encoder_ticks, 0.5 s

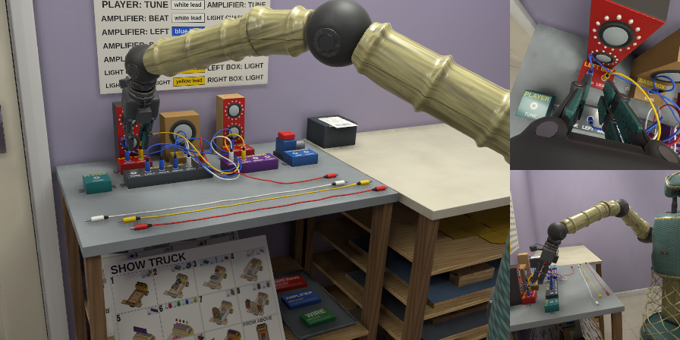R joints 119 -9 -9 46 -4 -50 39, 1100 -199 103, 40 -23 -89, -52 -85 -1, 23. Torso joints 526. Base. Camera 131 739 503, 51 -79 -34, -83 -55 3
3402,1948,1941,2576,2001,1476,2497,23,526,0,0,2048

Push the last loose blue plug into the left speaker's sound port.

3376,1959,1928,2579,1992,1508,2492,20,526,0,0,2048
